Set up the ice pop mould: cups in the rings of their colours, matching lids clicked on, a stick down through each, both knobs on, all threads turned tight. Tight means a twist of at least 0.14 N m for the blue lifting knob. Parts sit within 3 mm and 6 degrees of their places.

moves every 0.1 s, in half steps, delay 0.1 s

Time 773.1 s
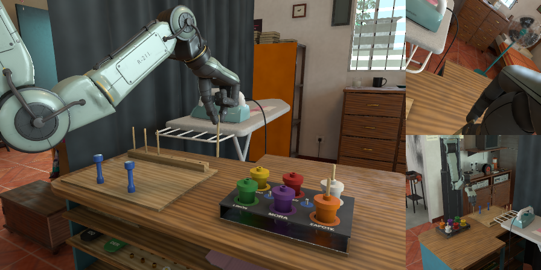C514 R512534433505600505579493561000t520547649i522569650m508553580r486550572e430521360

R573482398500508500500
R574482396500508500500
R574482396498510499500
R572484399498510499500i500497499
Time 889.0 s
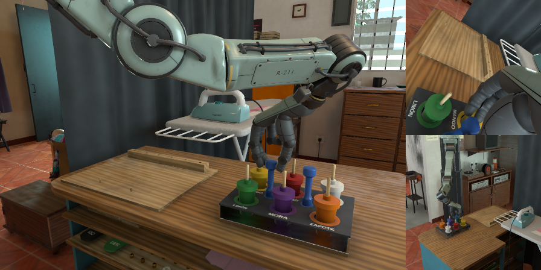C514 R539556404500600503432498574029t520532649i531579650m509580650r486549579e480493359

R500498500498474499500
hold
hold
hold
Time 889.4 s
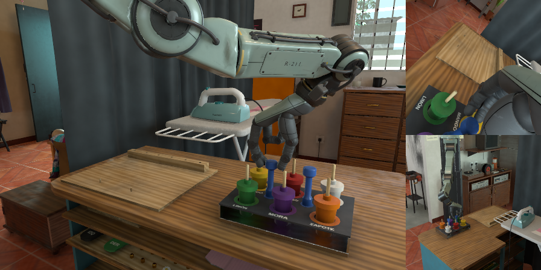C514 R539555404500600502421499562029t520532649i531579650m509580650r486549579e485485363

R500504500t500501500i500498500
R502506501t500505500i500495500m500496500
Ri500494500m500495500
R500500500t500505500i500494500m500495500
Rt500499500i500499500m500495500
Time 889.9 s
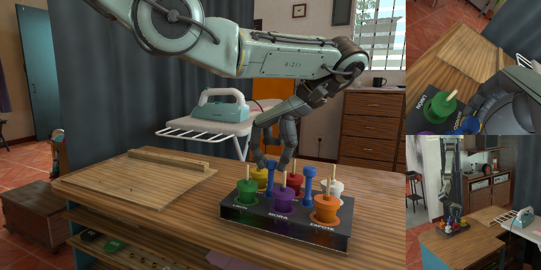C514 R539556404500600502421499562023t520535649i531576650m509577650r486549579e486485363

R500500500500502500500t500502499i499497499m500499500
R500500500500514500500t500510497i499494498m499497498r500500499
R500500500500530500500t501517495i499491497m499495497r500500496
R500500500500546500500t501515496i499492498
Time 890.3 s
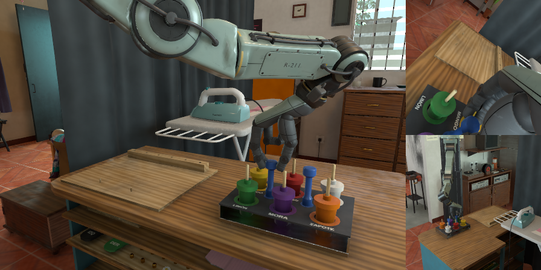C514 R539556404500600502424499565021t519535649i531574650m508575650r486549579e485487362

R500500500501560498500t503515496r500500496
R498500499501566498500t503516496i498492497m500495498r500500497
R498500499502568501500t503517496i498490497m500494498r500500497
R500500500502568501500t503519494m500493497r500501497
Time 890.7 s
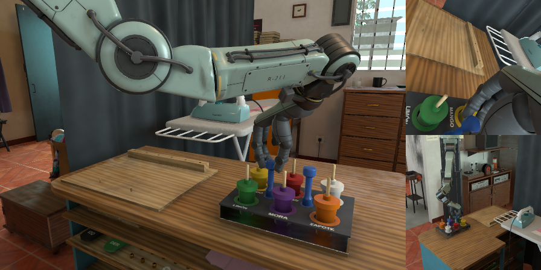C514 R539556404501600502458499591019t519536648i531574650m508574649r486549574e473500356

R500500500501568498500r500501497
R499500502501568498500i498489496r500501497
R499500502500568500500r500501497
R499500502500568500500
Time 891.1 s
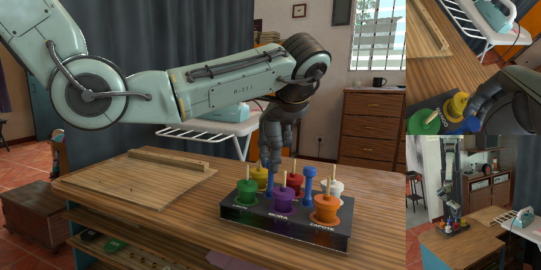C514 R539556404502600501509498600018t519537648i531574650m508574649r486550570e458511352

R499500502500568500500
R499500502498568499500t504519495r500501499
R499500502499568497500
R499500502499566497500
